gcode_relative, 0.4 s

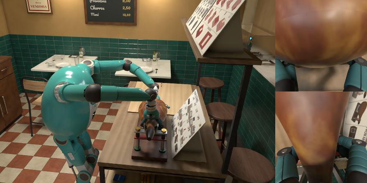R 562 -314 1010, 9 2 -100, 99 -5 9, 15, tips 0 -16 127, 12 13 127, -12 19 131. L 569 8 953, 1 -91 -42, -98 8 -19, 95, tips 0 38 143, 12 -109 123, -12 -40 147. Base. Camera 547 -1404 1767, -6 90 -42, 100 7 1

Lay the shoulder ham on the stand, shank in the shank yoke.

T1 G91 G1 X-0.4 Y0.2 Z-1.6 A-0.3 B-0.1 C0.0 S84.3
T1 M100 (thumb) 0.0 -27.4 16.7
T1 M100 (index) 0.0 30.6 19.3
T1 M100 (middle) 0.0 20.8 15.6
T2 G91 G1 X0.6 Y12.5 Z-3.0 A0.0 B0.0 C0.0 S93.8
T2 M100 (index) 0.0 2.6 2.7
